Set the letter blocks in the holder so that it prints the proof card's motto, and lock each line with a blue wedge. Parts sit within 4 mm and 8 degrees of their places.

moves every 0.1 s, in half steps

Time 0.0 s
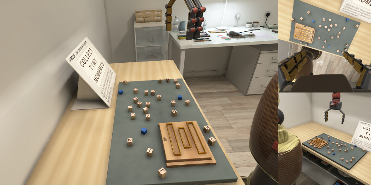C532 R534536401499600501462499593132e615411362

R503496499500500500460
R500502504500498500460
R493508512500496500460
R482520524498494499500
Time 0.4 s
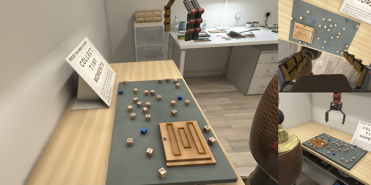C532 R533537402500600500460500592130e613411363

R473528537500492500500
R464542549500488500460
R456548560502484501460
R451552564501484503460
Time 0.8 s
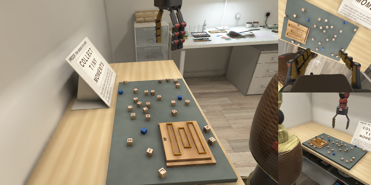C532 R524547414501600500452500588099e601417371

R450552566501484503460
R456550560501484503460
R461542554502486501460
R471530541502490501460
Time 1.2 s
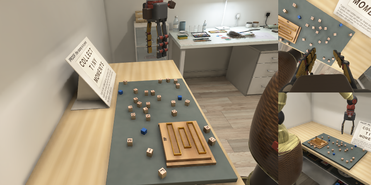C532 R514557426501600499443501582062e589426381

R480520528503494504465
R490510515503496504500
hold
hold
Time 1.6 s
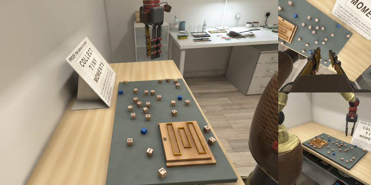C532 R512560429500600500441500581032e586430384

hold
hold
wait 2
R505494498
R505492498
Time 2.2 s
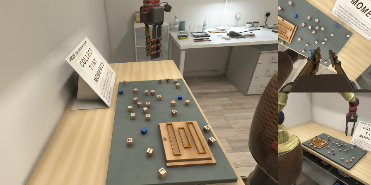C532 R512560429500600500441499581032e586429384

hold
hold
hold
R503500499
R503512499e494520503
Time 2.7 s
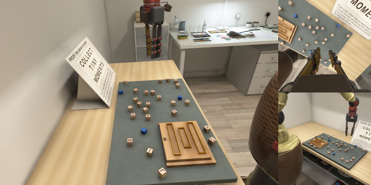C532 R512560429500600500441499581032e586429384

R504528497e494538503
R504544497e491550504
R503548499e490550506
R503544499e491548504
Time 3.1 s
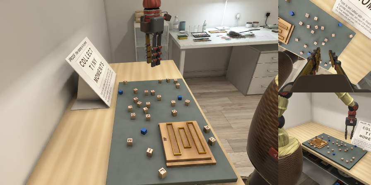C532 R513570429500600500441500581032e585437384

R503538499e495546502
R503534499e495546502
R503534499e495546502
R503538499e494546503
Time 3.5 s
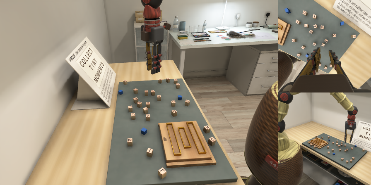C532 R513578429500600500441500581032e585446384

R501536498e494544503
R501526498e497540501
Re500526500
hold
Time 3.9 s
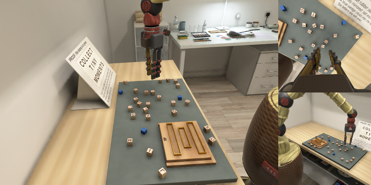C532 R512583429500600500441499581032e586453384

R503494499
hold
hold
R491506500
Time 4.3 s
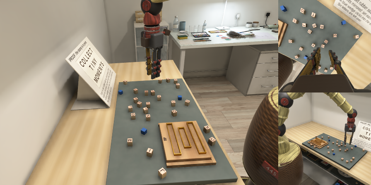C532 R512583429500600500441499581032e586453384

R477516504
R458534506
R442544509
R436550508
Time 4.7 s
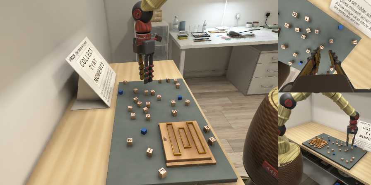C532 R502591431500600500441500581032e578460387

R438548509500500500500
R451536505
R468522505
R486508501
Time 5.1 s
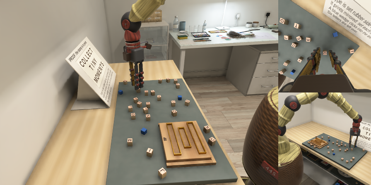C532 R492599432501600500441501581032e569470390

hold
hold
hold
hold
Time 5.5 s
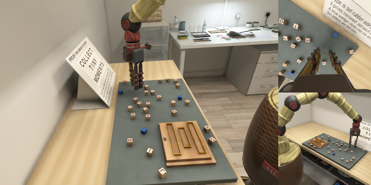C532 R492599432500600500441500581032e569470390

R511494506502500501500
R519492511
R531490515502498501500
R534492516
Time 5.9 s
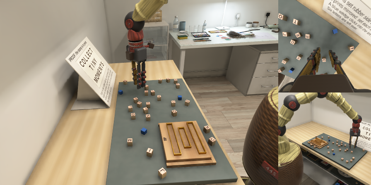C532 R496598434500600501441499580032e571468391

R533496516500496500500
R526500512
R514498508
hold
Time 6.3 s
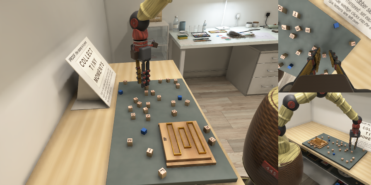C532 R500598437500600501439499579032e573467392

R503496499
hold
R505496498
R513496505499498502500
R521496512
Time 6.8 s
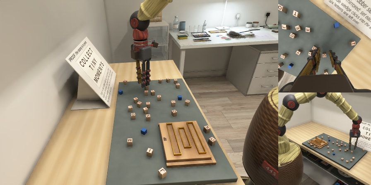C532 R501598437500600501439499579032e574467392

R526498514500496500500
R525500513500496500500
R519504508
R508508502
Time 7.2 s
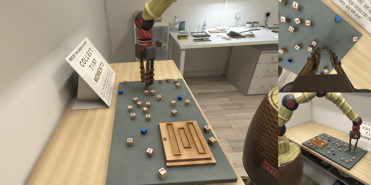C532 R506599440499600500437499578032e576466394

R503518499
R501528498
R503524499
R503512499
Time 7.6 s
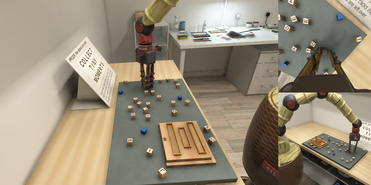C532 R506605440500600500437500578032e574469395

R503500499
hold
R504496497500500500468
hold
R501496498
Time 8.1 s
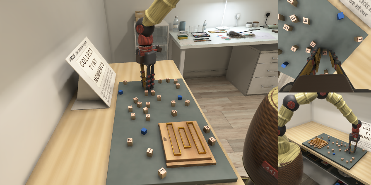C532 R506605440500600500437500578032e574469395

hold
hold
hold
hold
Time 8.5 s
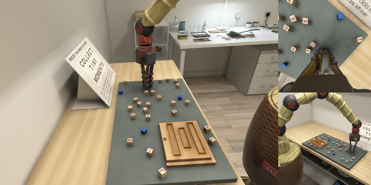C532 R506605440500600500437500578015e574469395

hold
hold
hold
hold
